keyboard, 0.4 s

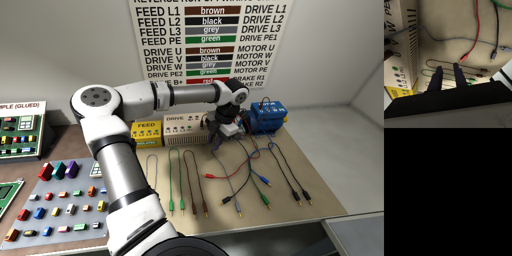R 80 490 428, -21 97 -7, 58 7 -81, 26. Base. Head -6 43. Camera 607, 0 69 73, 100 0 0

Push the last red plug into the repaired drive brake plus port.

> d14 f23 s23 k8 e9 j11
